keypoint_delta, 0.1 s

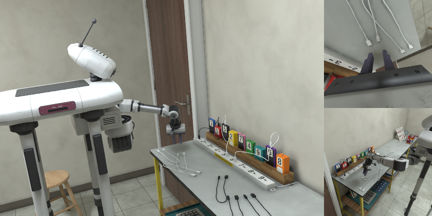R 27 732 1920, 4 95 32, -100 1 9, 27. Base. Camera 822, -2 26 97, 100 10 0

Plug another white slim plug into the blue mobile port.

R493539493504498504504498509 B500500500
